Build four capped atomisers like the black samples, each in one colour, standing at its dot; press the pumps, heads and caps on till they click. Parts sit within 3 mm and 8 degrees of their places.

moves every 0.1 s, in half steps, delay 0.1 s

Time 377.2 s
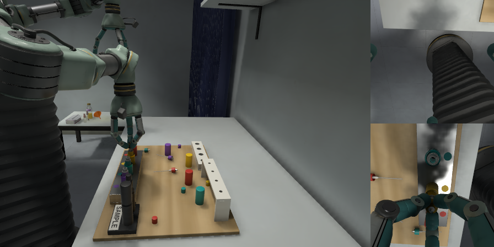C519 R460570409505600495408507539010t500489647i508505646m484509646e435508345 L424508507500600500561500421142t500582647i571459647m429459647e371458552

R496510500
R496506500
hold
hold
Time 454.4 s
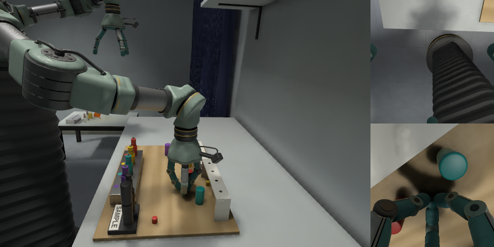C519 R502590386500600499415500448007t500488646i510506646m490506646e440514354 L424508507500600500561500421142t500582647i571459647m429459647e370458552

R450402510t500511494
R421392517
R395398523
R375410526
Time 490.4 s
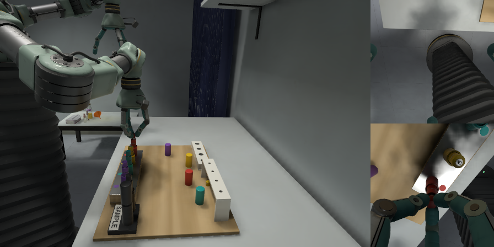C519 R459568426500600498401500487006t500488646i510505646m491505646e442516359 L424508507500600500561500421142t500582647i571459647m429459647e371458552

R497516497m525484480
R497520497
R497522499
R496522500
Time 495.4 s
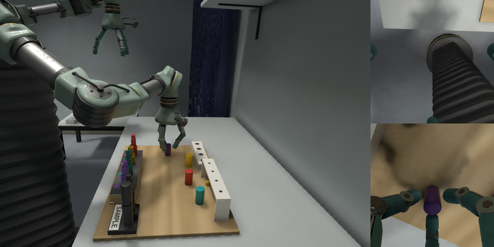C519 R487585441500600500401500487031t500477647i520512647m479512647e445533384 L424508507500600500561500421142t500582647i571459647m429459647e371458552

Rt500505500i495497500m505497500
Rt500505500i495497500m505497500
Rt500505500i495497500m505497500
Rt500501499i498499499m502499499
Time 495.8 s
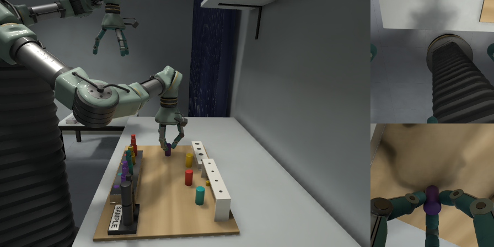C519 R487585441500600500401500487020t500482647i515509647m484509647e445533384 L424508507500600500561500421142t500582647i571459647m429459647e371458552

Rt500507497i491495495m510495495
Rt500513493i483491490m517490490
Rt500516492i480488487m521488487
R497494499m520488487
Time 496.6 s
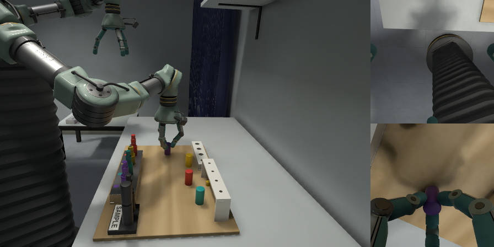C519 R486583440500600500401500487016t500484646i514508646m486508646e446532383 L424508507500600500561500421142t500582647i571459647m429459647e371458552

R457440399e485452392
R451436384e476440381
R449436378
R448436376
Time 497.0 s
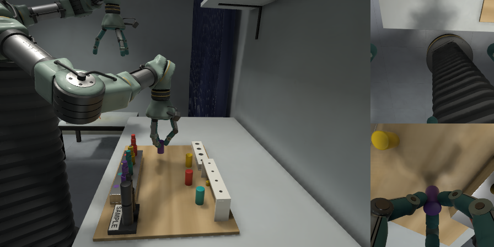C519 R481575425500600500401500487016t500484646i514508646m486508646e444525368 L424508507500600500561500421142t500582647i571459647m429459647e371458552

R448436376
R449438378
R455442387
R458446401
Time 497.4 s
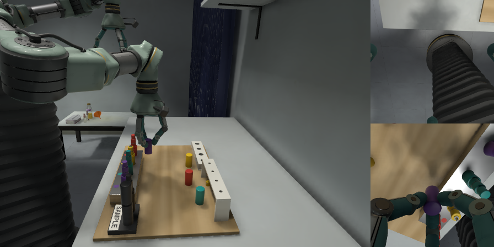C519 R473566406500600500401500487016t500484646i514508646m486508646e437509348 L424508507500600500561500421142t500582647i571459647m429459647e371458552

R462450412e471282451
R461452410e469268480
R460454402e453288490
R466466410
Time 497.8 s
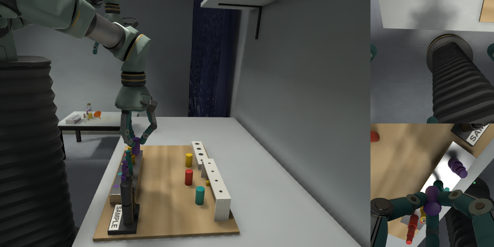C519 R467559392500600500401500487016t500484646i514508646m486508646e431478338 L424508507500600500561500421142t500582647i571459647m429459647e370458552

R472482427
R481494456
hold
hold
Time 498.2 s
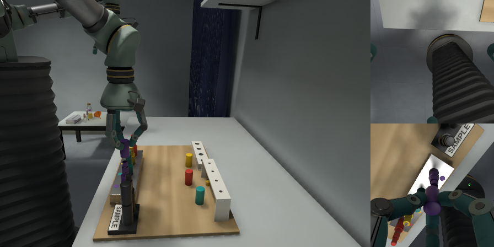C519 R463556381500600500401500487016t500484646i514508646m486508646e425458337 L424508507500600500561500421142t500582647i571459647m429459647e370458552

hold
hold
hold
hold
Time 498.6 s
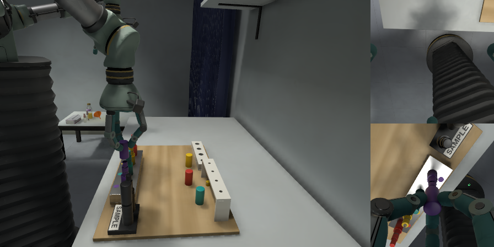C519 R463556381500600500401500487016t500484646i514508646m486508646e424457337 L424508507500600500561500421142t500582647i571459647m429459647e371458552

Rm518488488
R497500499t500523486i471483478m528482478
R497502499499500498500t500532478i462478464m537477465
R496506501t500532477i461478463m538477463
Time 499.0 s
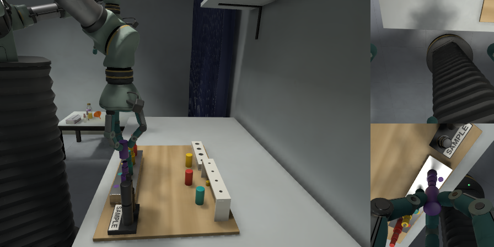C519 R463556381500600500401500487016t500484646i514508646m486508646e424457337 L424508507500600500561500421142t500582647i571459647m429459647e370458552

R496508501
R494508502
R496510500
R496512500
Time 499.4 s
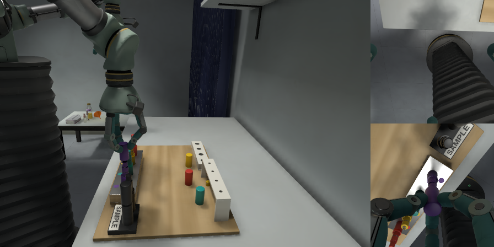C519 R463558381501600500401500487015t500485645i513508646m486508646e425458337 L424508507500600500561500421142t500582647i571459647m429459647e371458552

R497512499
R497512499
R497512499
R496514501
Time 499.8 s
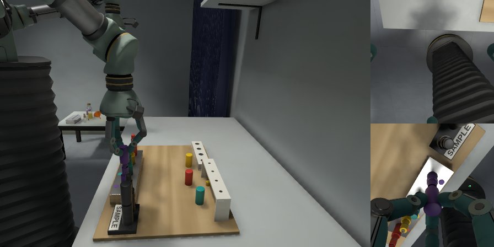C519 R463560381501600500401500487015t500485645i513508646m486508646e425460337 L424508507500600500561500421142t500582647i571459647m429459647e370458552

R496514501
R496514501
R496512500
R496512500
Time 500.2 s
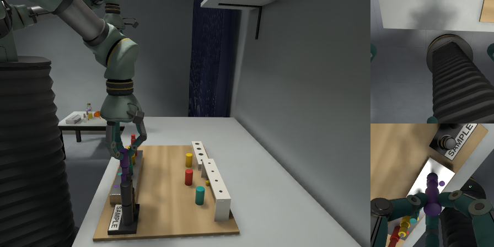C519 R463563381500600500401500487015t500485645i513508646m486508646e426462337 L424508507500600500561500421142t500582647i571459647m429459647e370458552

R496512500
R497512499
R497512499
R497512499
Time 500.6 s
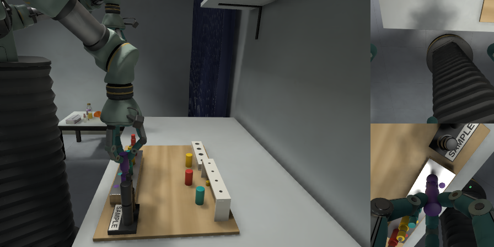C519 R463565381501600500401500487015t500485645i513508646m486508646e427464337 L424508507500600500561500421142t500582647i571459647m429459647e370458552

R496514501
R496514501t500531479i463477463m539478463
R496514501
R496512500
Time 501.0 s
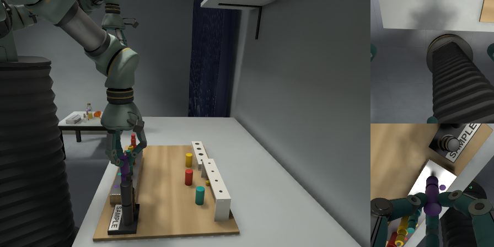C519 R463568381501600500401501487015t500485645i513508646m486508646e427466336 L424508507500600500561500421142t500582647i571459647m429459647e370458552

R497512499
R497512499
R498512501
R496516500
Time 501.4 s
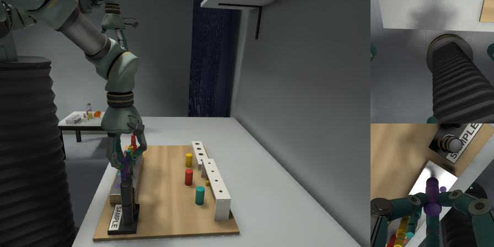C519 R463569381501600500401501487015t500485645i513508645m486509646e428467336 L424508507500600500561500421142t500582647i571459647m429459647e370458552

R496520500
R497524499
R496528500
R496528500
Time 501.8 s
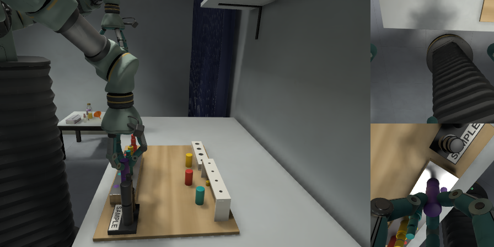C519 R463570381501600500401501487015t500485645i514507645m487509645e428468336 L424508507500600500561500421142t500582647i571459647m429459647e371458552

hold
R499500498500500500500
R497498499t500531478i461479465m537477465
R497500499
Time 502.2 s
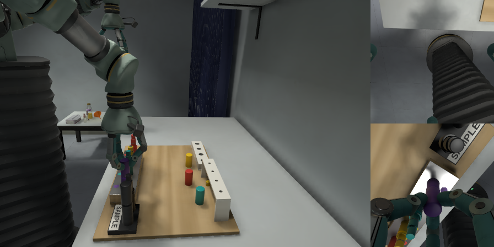C519 R463570381502600499401502487015t500485645i514507645m487509645e428469336 L424508507500600500561500421142t500582647i571459647m429459647e371458552

hold
hold
hold
hold
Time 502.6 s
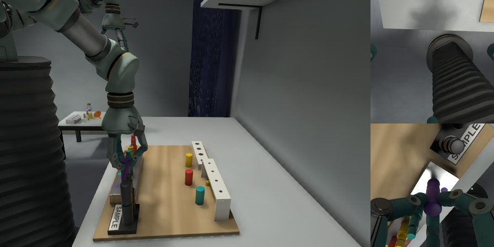C519 R463570381502600500401502487015t500485645i514507645m487509645e428468337 L424508507500600500561500421142t500582647i571459647m429459647e371458552

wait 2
R496502500501500502500t500523486i470483478m529483478
R494500500t500507496i490494495m510494495
Rt500499500i501500500m499500500
R496500500t500498500i501501500m499501500
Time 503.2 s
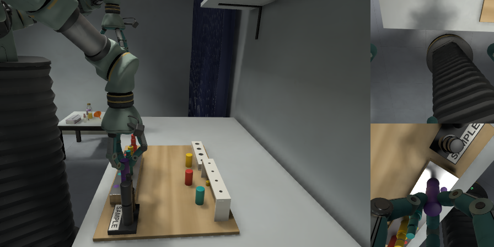C519 R463570381501600500401501487016t500484645i514507645m487509645e428468337 L424508507500600500561500421142t500582647i571459647m429459647e371458552

R496500500t500497500i502502500m498501500
Rt500496500i503502500m497502500
R496494500t500493500i506504500m493503500
R496488501t500494501i505504501m494503501
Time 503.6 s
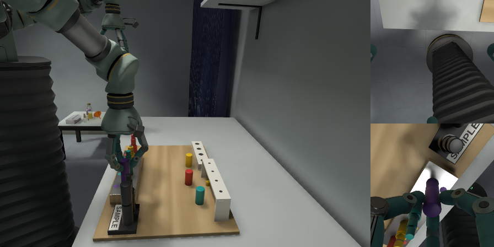C519 R463570381501600500401501487024t500480645i518510646m483511646e428468337 L424508507500600500561500421142t500582647i571459647m429459647e371458552

R496472501
R502458499499504498500
R526456496502520489500
R555464492505540479500m499500500
